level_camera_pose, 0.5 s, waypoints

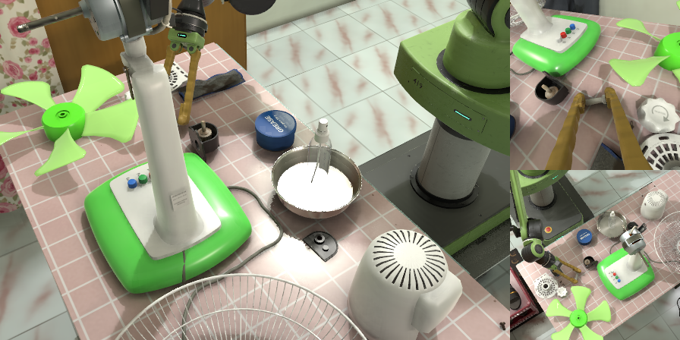R -163 617 743, -21 70 -68, -95 0 30, 37. Camera 643, 0 72 69, 100 0 0
R459654436479570432405500530037

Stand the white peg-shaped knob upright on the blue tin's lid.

R462654436485584448404500527031
